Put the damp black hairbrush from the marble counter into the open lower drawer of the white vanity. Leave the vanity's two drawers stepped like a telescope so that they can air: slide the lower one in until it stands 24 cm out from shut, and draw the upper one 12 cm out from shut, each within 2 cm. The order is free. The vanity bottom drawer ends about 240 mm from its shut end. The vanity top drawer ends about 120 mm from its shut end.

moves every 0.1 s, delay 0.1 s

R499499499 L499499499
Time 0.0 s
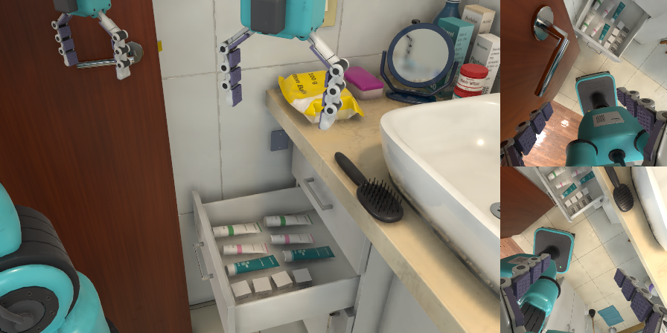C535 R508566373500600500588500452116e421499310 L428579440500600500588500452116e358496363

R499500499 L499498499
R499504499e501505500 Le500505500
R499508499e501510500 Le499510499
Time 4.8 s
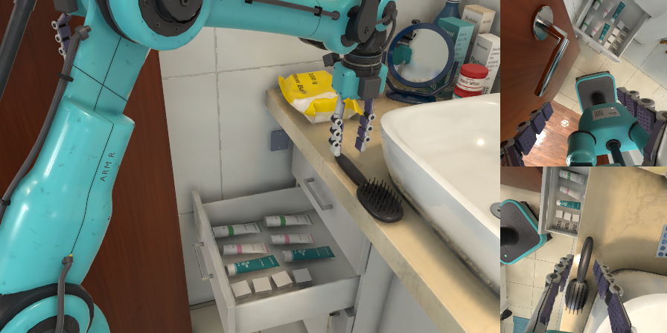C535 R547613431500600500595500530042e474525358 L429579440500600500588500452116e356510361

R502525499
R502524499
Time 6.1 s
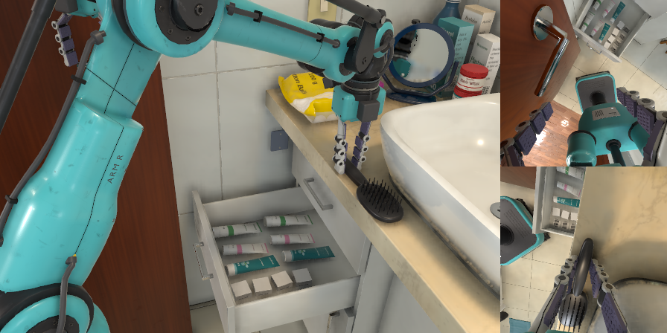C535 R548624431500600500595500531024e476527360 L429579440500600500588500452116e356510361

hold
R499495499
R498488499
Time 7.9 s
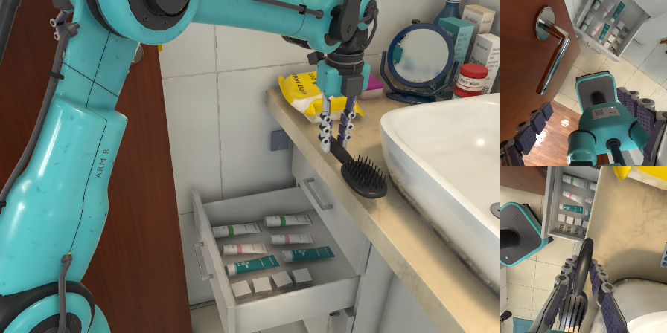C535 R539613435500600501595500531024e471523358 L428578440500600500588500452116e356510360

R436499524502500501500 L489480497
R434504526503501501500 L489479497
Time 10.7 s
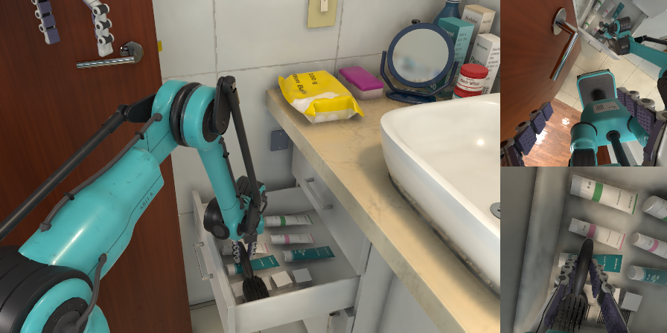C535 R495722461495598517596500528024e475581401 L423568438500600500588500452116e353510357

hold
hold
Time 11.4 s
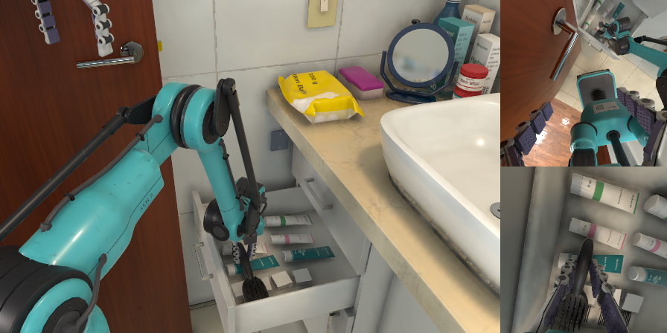C535 R495722461495598517596500528024e475582402 L423568438500600500588500452116e353510357

hold
hold
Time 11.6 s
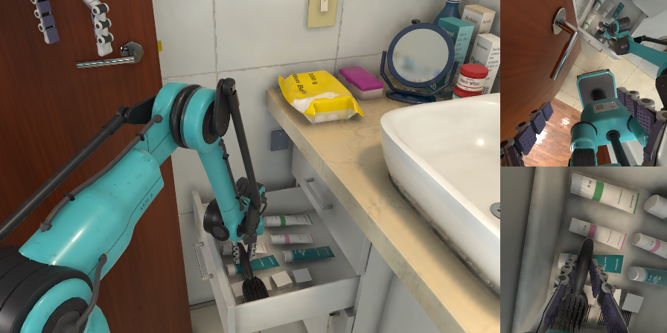C535 R495722461495598517596500528024e475582402 L423568438500600500588500452116e353510357

hold
R500498499500500500514
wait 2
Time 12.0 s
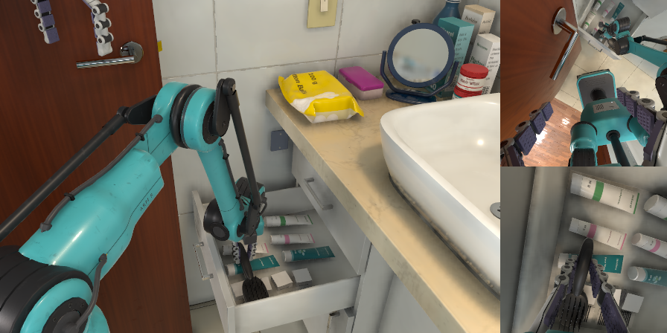C535 R495722461495598517596500528024e475582402 L423568438500600500588500452116e353510357

hold
R500493500
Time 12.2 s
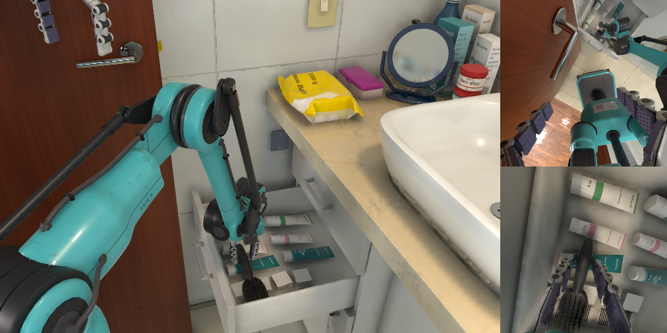C535 R495722461495598517596500528038e475582402 L423568438500600500588500452116e353510357

R500484500
R499470500500500500462
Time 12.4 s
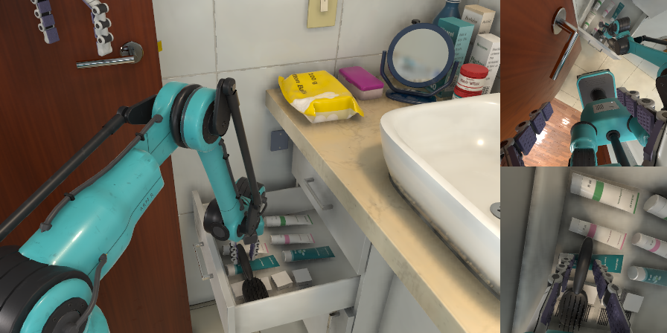C535 R495722461495598517596500528038e475582401 L423568438500600500588500452116e353510357

R498455499500500499500
R496443499499500498500
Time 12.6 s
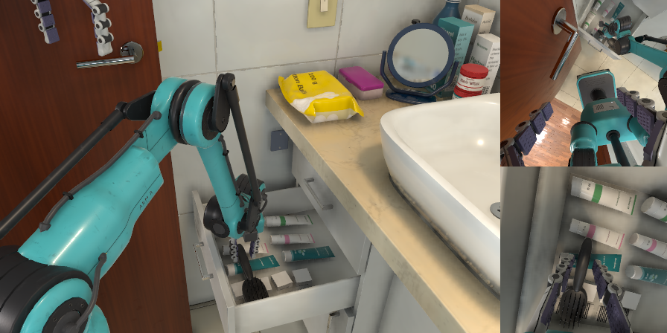C535 R495719461495598517596500528038e475579401 L423568438500600500588500452116e353510357

R492433497498501496500
R485433495496501495500
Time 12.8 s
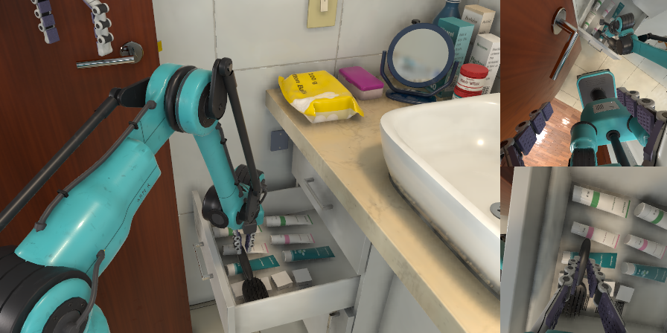C535 R495711461496598517596499528002e474572399 L423568438500600500588500452116e353510357

R474438492495501494500
R460451488495500493500
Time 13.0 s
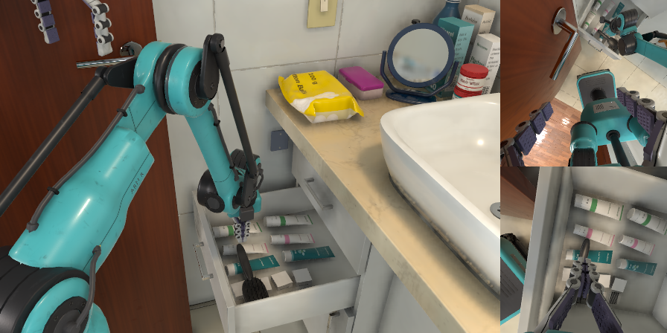C535 R493701461498599515596497528000e471563397 L423568438500600500588500452116e353510357

R447467484495500493500
R438483482495500493500
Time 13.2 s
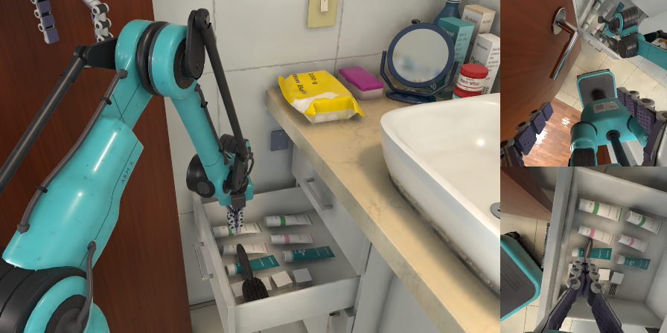C535 R488692459501599513596495528000e466555395 L423568438500600500588500452116e353510357

R436497481495500493500
R444510483496501494500
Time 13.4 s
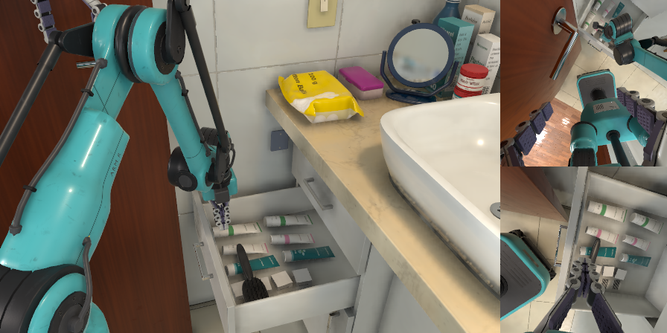C535 R479689457505599510596492528000e459550394 L423568438500600500588500452116e353510357

R459524487496501495500
R478533492497501496500
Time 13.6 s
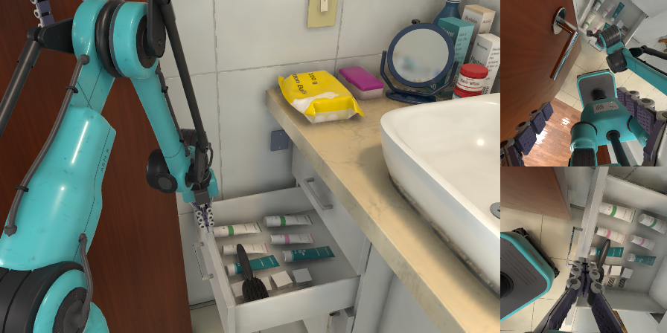C535 R470689454509599508595489528000e453550395 L423568438500600500588500452116e353510357

R496538498497500497500
R511533502
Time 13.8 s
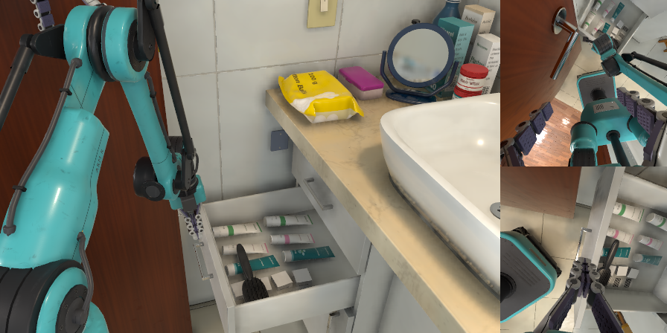C535 R465694453512599506595487527000e450553398 L423568438500600500588500452116e353510357

R524522506
R531511508
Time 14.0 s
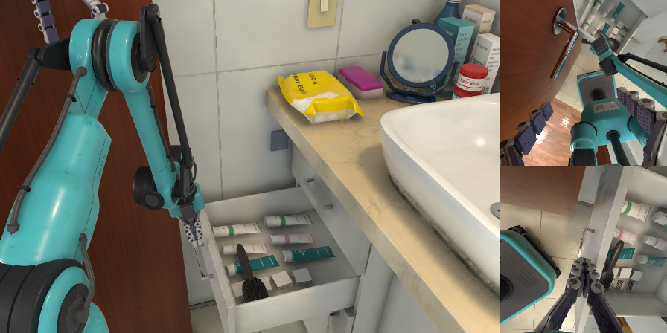C535 R465700453513599505595486528000e450559401 L423568438500600500588500452116e353510357

R535503510
R537501511
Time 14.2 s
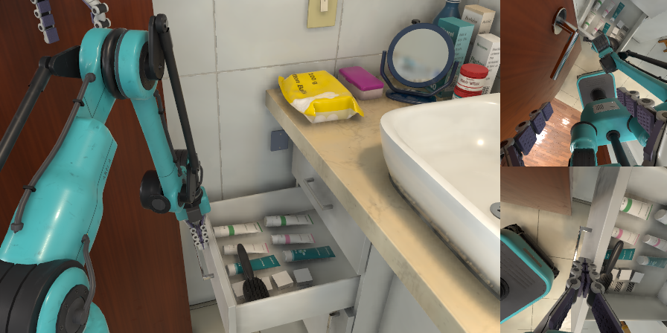C535 R469703454513599504595486528000e452561402 L423568438500600500588500452116e353510357

R538500511
R536499510
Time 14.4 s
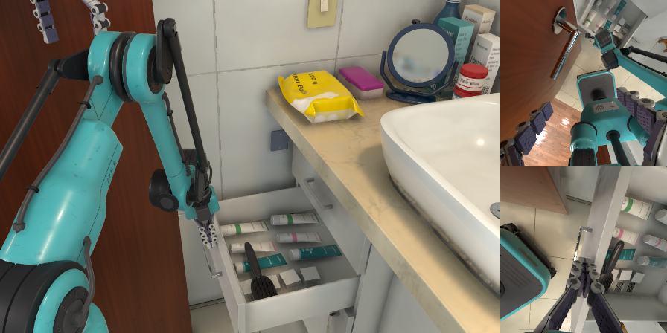C535 R475703456513599504595486528000e455563402 L423568438500600500588500452116e353510357

R533499509
R525499507
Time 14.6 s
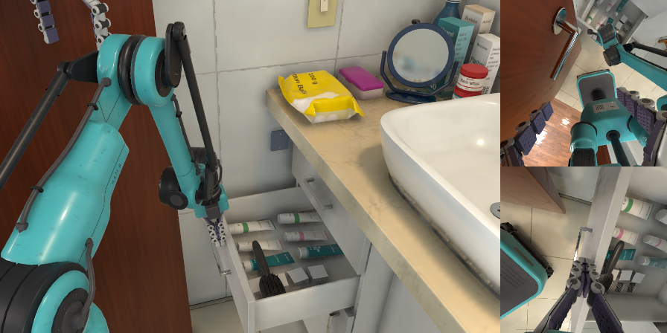C535 R480703457513599504595487528000e458563402 L423568438500600500588500452116e353510357

R516499504
hold
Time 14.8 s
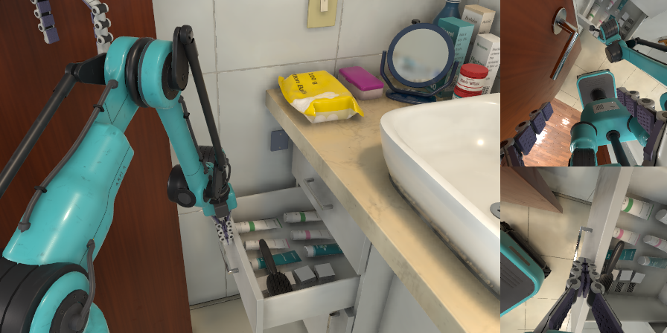C535 R485703459513599504595487528000e461564401 L423568438500600500588500452116e353510357

hold
hold
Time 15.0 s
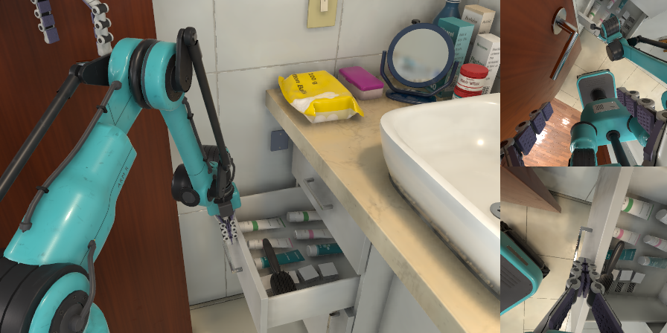C535 R486703459513599504595487528000e462565401 L423568438500600500588500452116e353510357

hold
R498490499501500497500
R495479498502500495500
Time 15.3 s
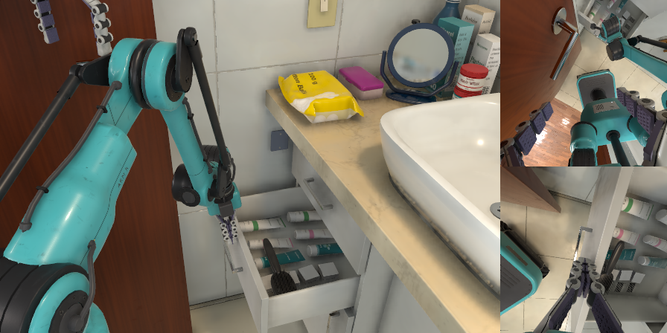C535 R487703459513599504595486528000e462565401 L423568438500600500588500452116e353510357

R490464497503500491500
R488453496504500487532
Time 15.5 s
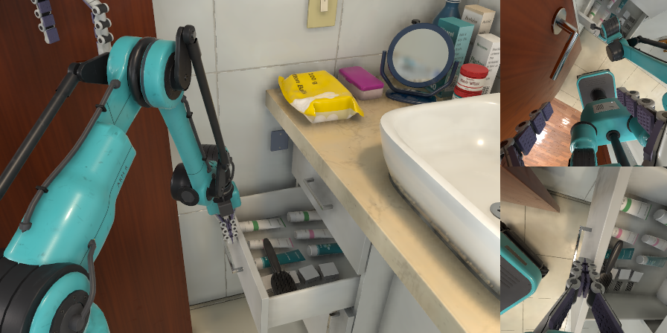C535 R486702459515599504595484528000e461563401 L423568438500600500588500452116e353510357

R495450498505500483500
R505452503506500480500
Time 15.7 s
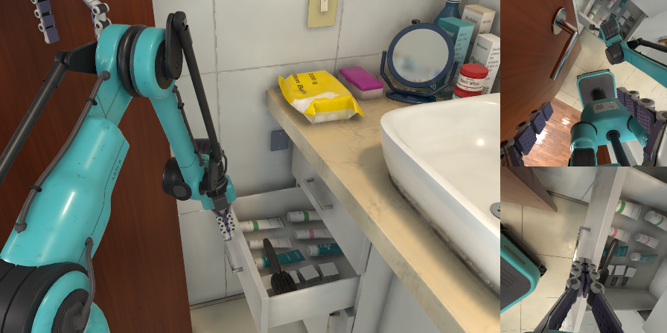C535 R485695459520598506594479528000e457557399 L423568438500600500588500452116e353510357

R521461508507500478500
R533471513507500476500
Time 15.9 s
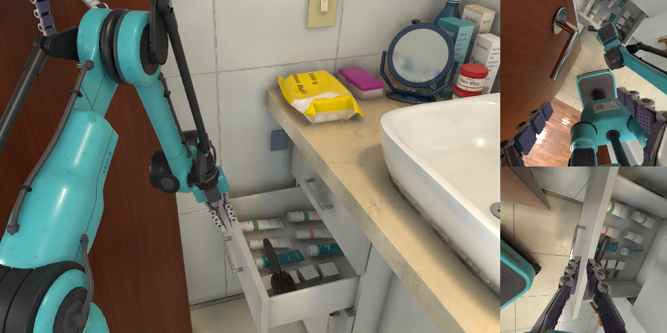C535 R484688459530595509591469527026e454552397 L423568438500600500588500452116e353510357

R542479516508500476500
R546483518508500475500
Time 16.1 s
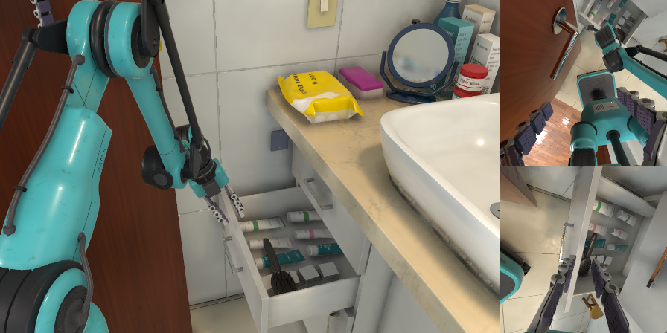C535 R489683460541590512587457526032e452550396 L423568438500600500588500452116e353510357

R548484519508500475500
R549484519508500474500
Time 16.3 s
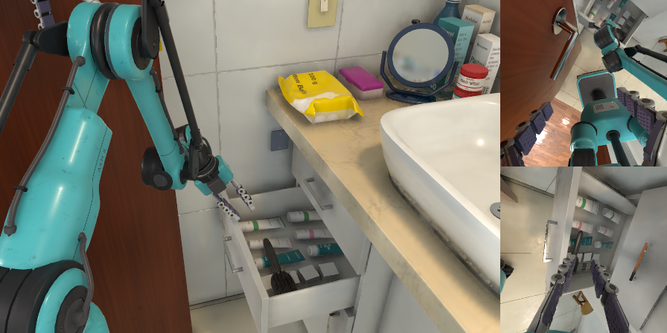C535 R495680463552584515581446524032e452551396 L423568438500600500588500452116e353510357

R549484519508500474500
R549485519508500475500
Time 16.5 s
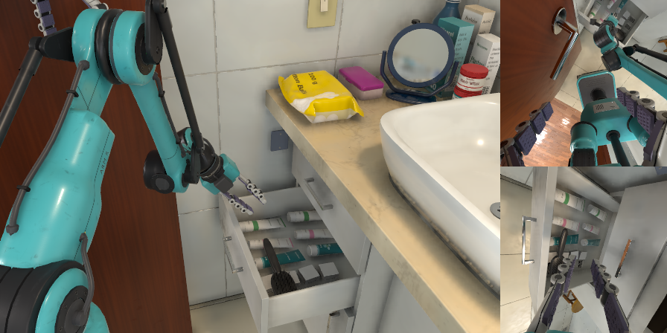C535 R503678466562576518573435521032e453554398 L423568438500600500588500452116e353510357

R549486519507500475500
R550488519507500477500
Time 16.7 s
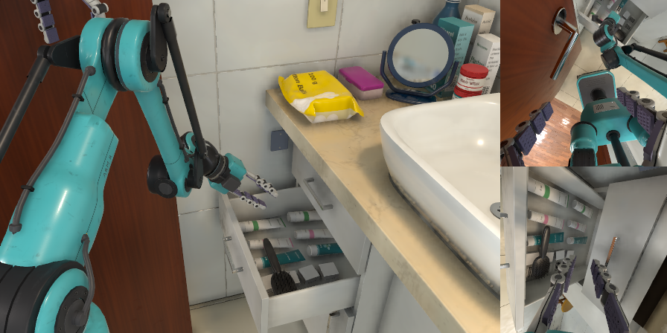C535 R510676469572566521564425519032e454558400 L423568438500600500588500452116e353510357

R549494517506500480500
R547501516505500485500
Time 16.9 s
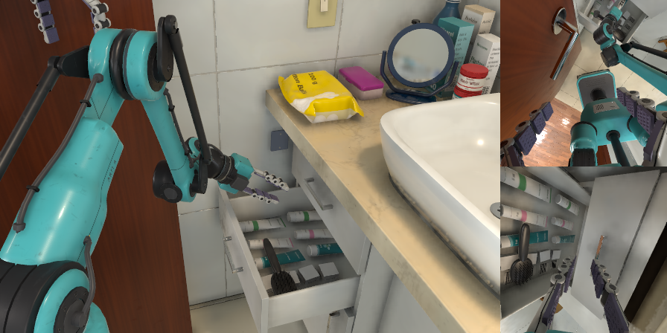C535 R518674472579556523554417516032e455562402 L423568438500600500588500452116e353510357

R542507513
R537510511502500495500
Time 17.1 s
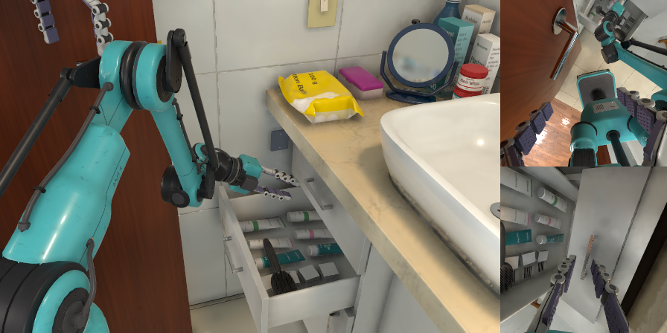C535 R525674474584548525546412514032e458567403 L423568438500600500588500452116e353510357

R530510508
R524509507
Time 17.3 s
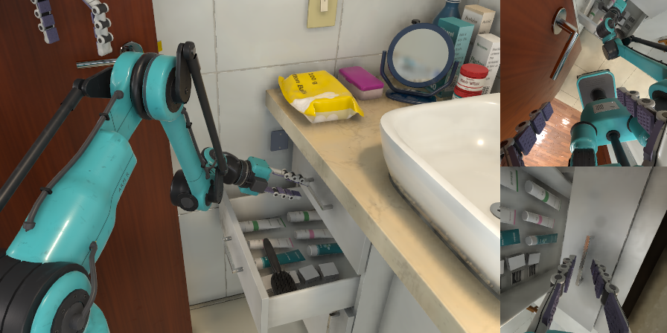C535 R531676476586545525543411513032e461572404 L423568438500600500588500452116e353510357

R516506504
hold
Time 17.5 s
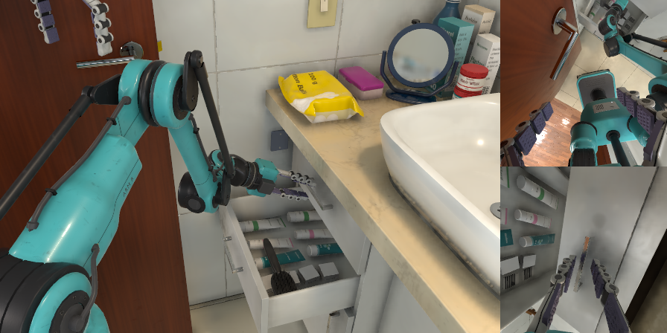C535 R536677478586544525542410512032e463574404 L423568438500600500588500452116e353510357

hold
hold
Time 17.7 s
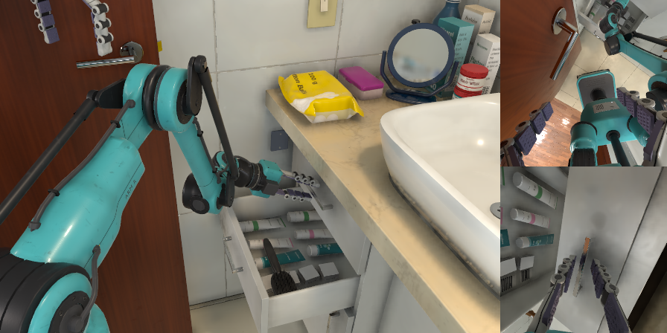C535 R538678478586544525542410512032e464576404 L423568438500600500588500452116e353510357

hold
hold
hold
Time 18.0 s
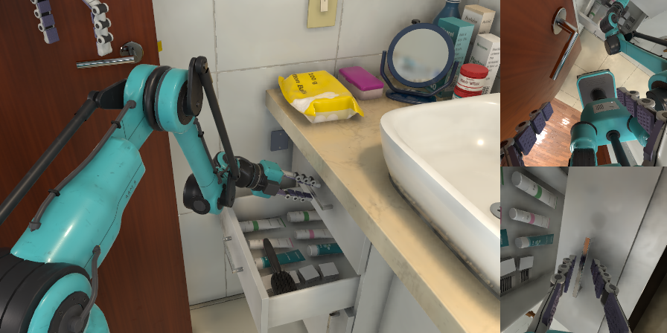C535 R538678478586544525542410512032e465576404 L423568438500600500588500452116e353510357

R500499500500500500468
hold
hold
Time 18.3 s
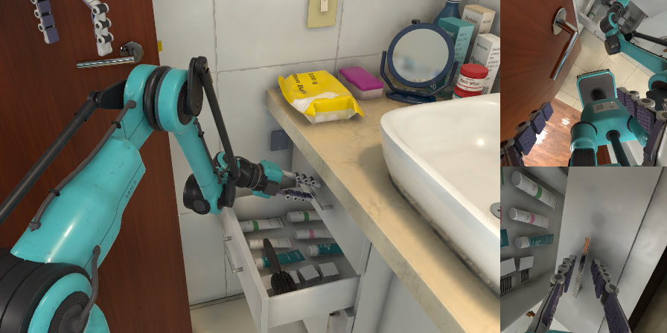C535 R538678478586544525542410512031e465576404 L423568438500600500588500452116e353510357

R500498499
R500496499
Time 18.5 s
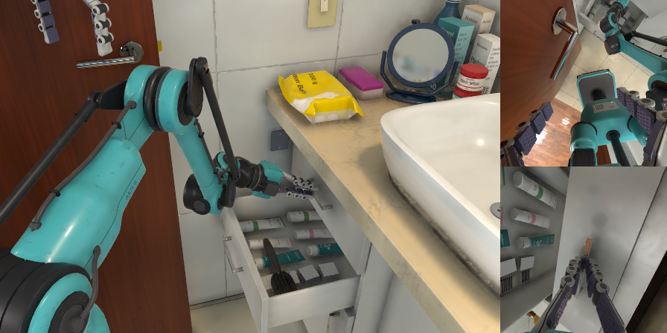C535 R538679478586544525543410512011e465576404 L423568438500600500588500452116e353510357

hold
R495496498
R487496495
R476496492
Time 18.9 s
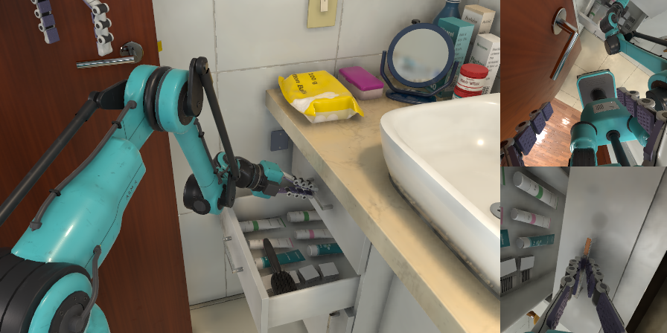C535 R538679478586544525543410512011e464576404 L423568438500600500588500452116e353510357

R464496488
R457496486
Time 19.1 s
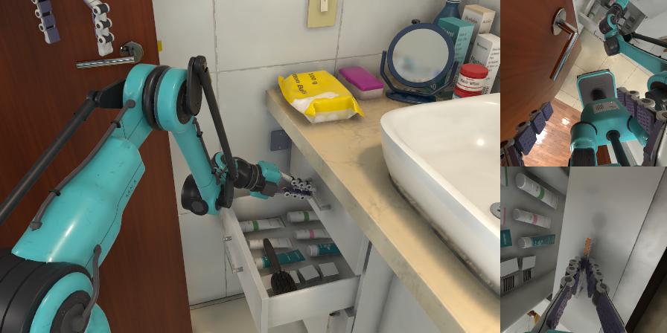C535 R536679478586544525543410512011e463576405 L423568438500600500588500452116e353510357

R454496485
R453496485
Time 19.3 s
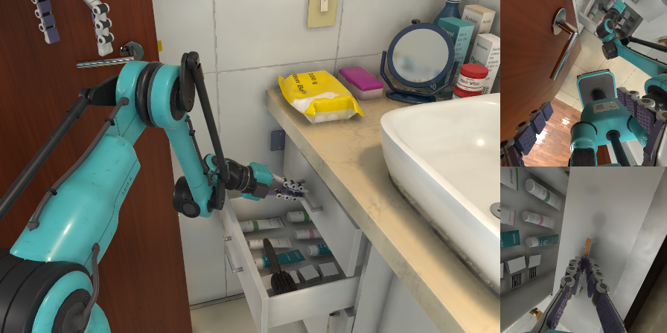C535 R530679476586544525542410512011e460574405 L423568438500600500588500452116e353510357

R453496485
R457496486
